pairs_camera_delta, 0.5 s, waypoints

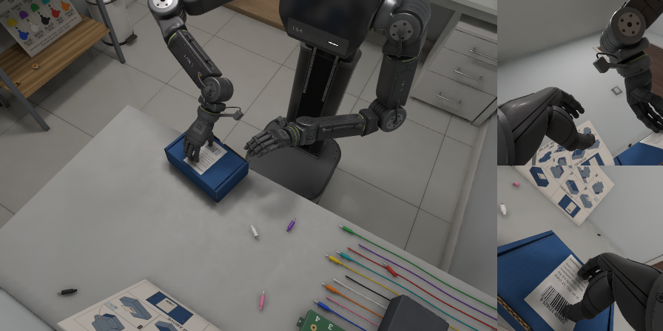R -138 -43 1007, -4 52 85, -57 69 -45, 55, tips 13 5 104, 17 73 105, 3 73 105, -11 73 102, -23 73 92. L 6 -42 931, -81 58 1, 20 27 94, 37, tips 13 -14 104, 17 -64 106, 3 -64 105, -10 -65 102, -24 -67 92. Base. Camera 1740, 3 -50 -86

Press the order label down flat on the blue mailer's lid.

R: position x=-52 y=-52 z=-14 rotation rx=+0.4 ry=+0.3 rz=-0.2 grip=+1 thumb thumb_x=+0 thumb_y=+0 thumb_z=+0 index index_x=+1 index_y=+0 index_z=+0 middle middle_x=+0 middle_y=+0 middle_z=+1 ring ring_x=+0 ring_y=+0 ring_z=+0 little little_x=+0 little_y=-1 little_z=+0 | L: position x=-1 y=+1 z=+0 rotation rx=+0.1 ry=+0.1 rz=+0.0 grip=+1 thumb thumb_x=+0 thumb_y=+0 thumb_z=+0 index index_x=+0 index_y=+0 index_z=+0 middle middle_x=+0 middle_y=+0 middle_z=+0 little little_x=+0 little_y=+0 little_z=+0 | base forward=+0 left=+0 turn_left=+0.0
